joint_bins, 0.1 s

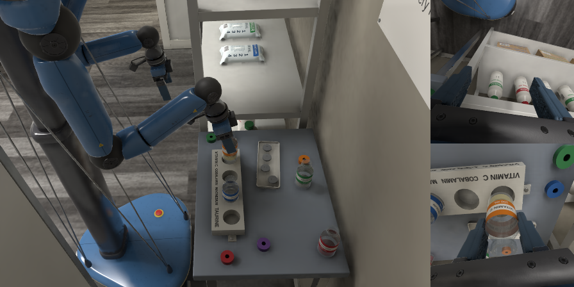R joints -22 -3 117 -5 -100 16, 436 -91 111, 25 1 -97, -7 100 -1, 47. L joints 7 -41 140 1 -91 -7, 222 229 93, 15 0 -99, 0 100 0, 94. Torso joints 833. Base. Camera 390 -888 962, 0 68 -73, 100 -5 -4

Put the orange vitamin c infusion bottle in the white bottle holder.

128 127 129 128 129 128 102 128 128 128 128 128 128 255 128 128 128 128
